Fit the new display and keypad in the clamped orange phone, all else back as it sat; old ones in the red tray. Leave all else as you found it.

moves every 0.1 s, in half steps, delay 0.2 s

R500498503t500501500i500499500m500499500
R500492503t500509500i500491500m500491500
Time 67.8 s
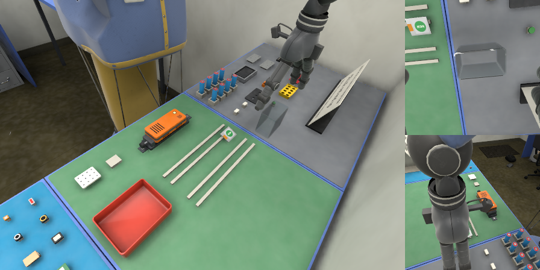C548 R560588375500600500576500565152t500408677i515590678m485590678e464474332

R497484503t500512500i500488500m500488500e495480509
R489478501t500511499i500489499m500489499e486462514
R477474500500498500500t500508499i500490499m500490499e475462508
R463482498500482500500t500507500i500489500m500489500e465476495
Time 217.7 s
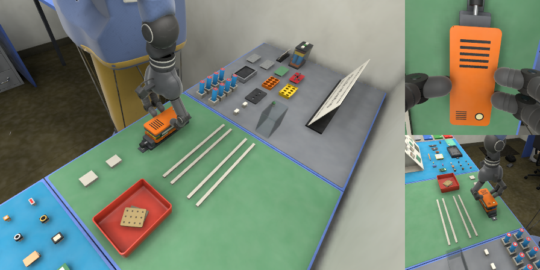C548 R477612367498600502424497564045t500465659i515533660m485533660e399481309

R497500503498502490500
R495502503497500487500
R496502505
R502502504
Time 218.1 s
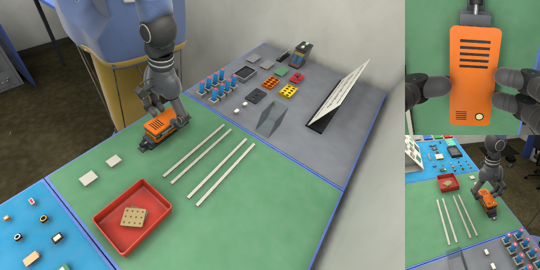C548 R477613367503600501424501565045t500465659i515533660m485533660e395483308

R507500503
R506498502
R503500503499500504500
R500500503499500507500
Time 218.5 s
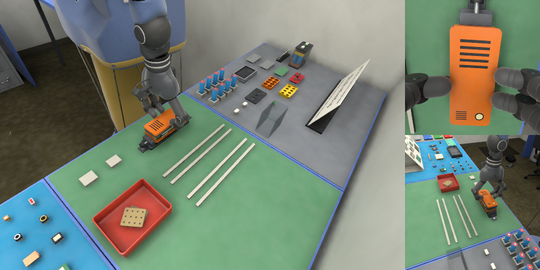C548 R478613367504600501424503565045t500465659i515533660m485533660e395483308

R503502503501500508500
R500502503501500508500
R500502503497500507500
R500502503496500505500
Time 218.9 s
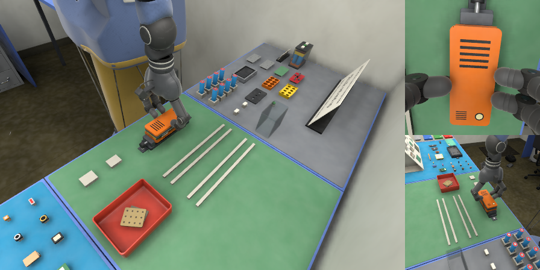C548 R478614367498600501424498565045t500465659i515533660m485533660e400483308

R502500504497500503500
R499500502
R497498500
R497498500
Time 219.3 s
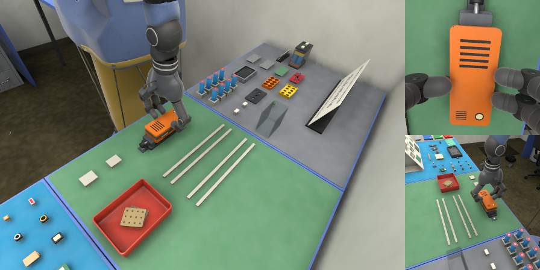C548 R478615367496600499424497565045t500465659i515533660m485533660e404482309

R499500502501500498500
R500500503503500497500
R500500503503500497500e478508495
R500500503e487504497
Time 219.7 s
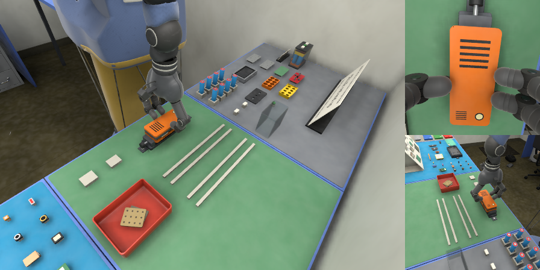C548 R477615366497600500424497565045t500465659i515533660m485533660e402483308

R500500503501500498500e488504498
Re490508497
hold
hold
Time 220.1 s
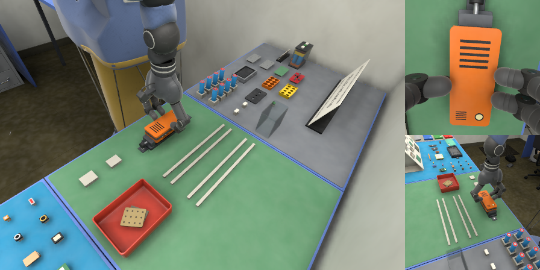C548 R477616367498600502424498565045t500465659i515533660m485533660e401483308

R500500503
R500504503
R500508503
R500512503
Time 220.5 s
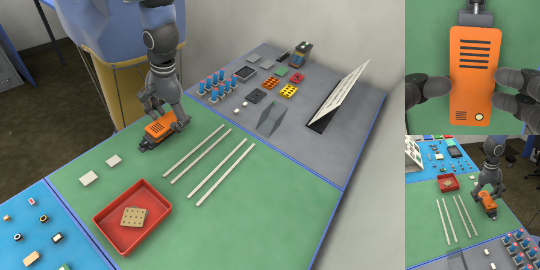C548 R477616367498600502424498565045t500465659i515533660m485533660e401483308

R500514503
R500518503
R500520503
hold
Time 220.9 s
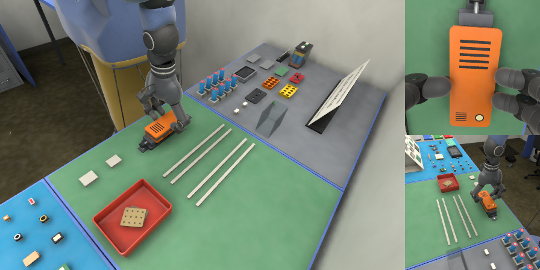C548 R477617367498600501424498565046t500465658i515533658m485533658e401484308

R502498501
R500498503
hold
hold
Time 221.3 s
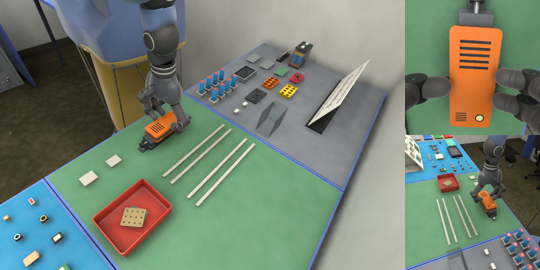C548 R478616366498600502424497565045t500465658i515533659m485533659e401484308

hold
Rt500503499i500497500m500497500
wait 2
R500504503t500503499
R500508503
R500512503
R500514503t500503500i500498500
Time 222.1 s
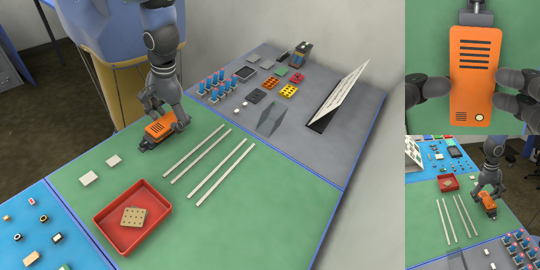C548 R477617367498600502424497565046t500465658i515533659m485533659e401484308

R500518503
R500520503
R499524502
R499526502
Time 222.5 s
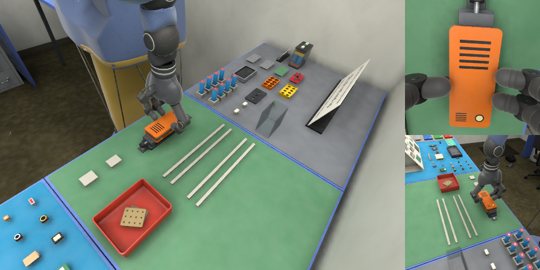C548 R477617367498600502424497565046t500465657i515533658m485533658e401485307

R500526503
hold
R500522503
R500516503
R500512503
R500506503
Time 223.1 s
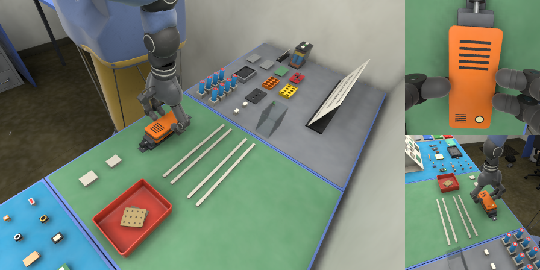C548 R477618367498600502424497565047t500464657i515533657m485533657e401486307

R500502503
hold
hold
R500504503m500498501
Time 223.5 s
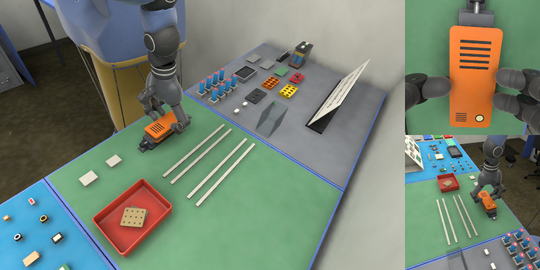C548 R477617367498600502424497565046t500465658i515533659m485533659e401485307

R500502503t500501500i500499500m500499500
Rt500500501i500500501m500500501
Rt500498503i500502503m500502503
Rt500497504i500504506m500504506
Rt500496507i500503506m500503506
Rt500489515i500512518m500512518
Rt500482514i500515515m500515515
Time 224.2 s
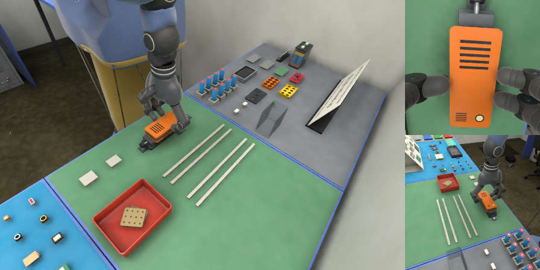C548 R477617366498600502424497565054t500461664i515538665m485538665e401485307

R499490504t500478509i500520510m500521510
R499480504t500476503i500525502m500525502
R500464503t500474500i500527500m500527500e482476509
R500448503t500474500i500529499m500529499e476464514
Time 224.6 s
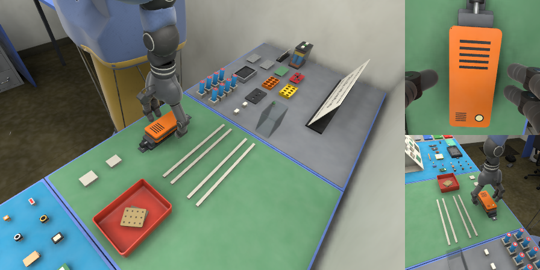C548 R477615367498600502424498565108t500434677i515564679m485564679e400484308

R500422503t500480500i500522499m500521499e464456520
R500406503e456450523
R500416503t500494499i500504500m500504500e461456523
R500438503
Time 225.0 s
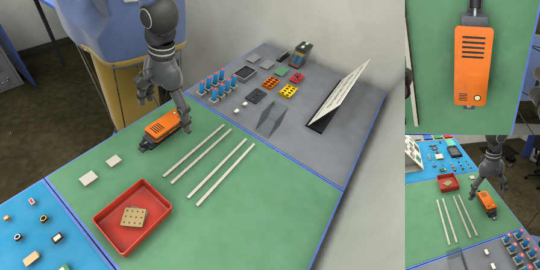C548 R477598367499600501424498565152t500410677i515591678m485590678e394474312

R500460503
R502476501
R502488501
hold
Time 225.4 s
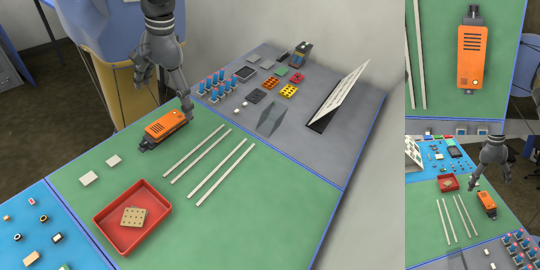C548 R477590366498600502424498565152t500407676i515590678m485591678e390468315

hold
hold
hold
hold
